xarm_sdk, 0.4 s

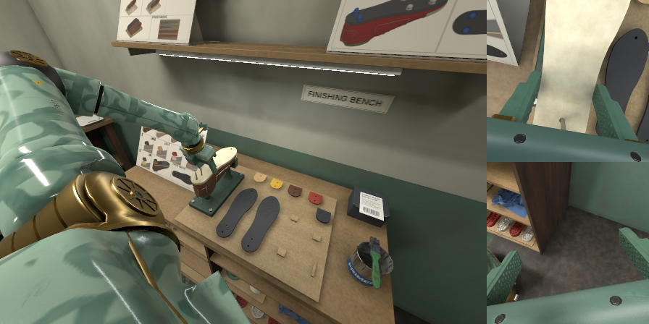R 310 -425 66, 60 53 -61, 77 -60 24, 110. L 328 565 185, 29 11 -95, 39 -92 1, 59. Base. Head 52 37. Camera 110 68 615, 49 62 -61, 78 -62 0
right.set_servo_cartesian([310.1, -425.0, 66.0, 158.6, -49.3, 68.7])
right.set_gripper_position(850)
left.set_servo_cartesian([328.2, 564.9, 185.3, 179.5, -18.2, 23.0])
left.set_gripper_position(457)
base.move(0.0, 0.0, 0.0)
head.move(51.6, 37.4)

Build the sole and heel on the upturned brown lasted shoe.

right.set_servo_cartesian([310.1, -425.1, 66.0, 158.6, -49.3, 68.8])
left.set_servo_cartesian([328.4, 564.9, 185.0, 179.6, -18.1, 22.8])
left.set_gripper_position(572)
base.move(0.0, -0.1, 0.0)
